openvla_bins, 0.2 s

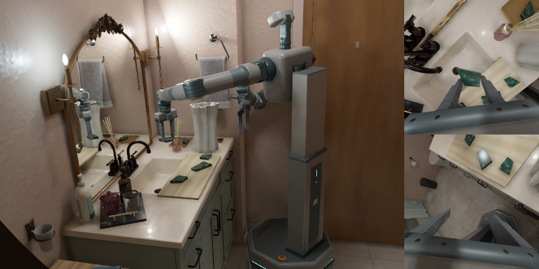R 249 -28 2285, -1 98 -21, -18 21 96, 128. L -200 22 2242, 6 94 34, 76 -27 59, 56. Base. Camera 958, -6 -94 -34

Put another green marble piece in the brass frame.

128 128 128 128 128 128 255 113 110 159 130 146 136 93 128 128 128
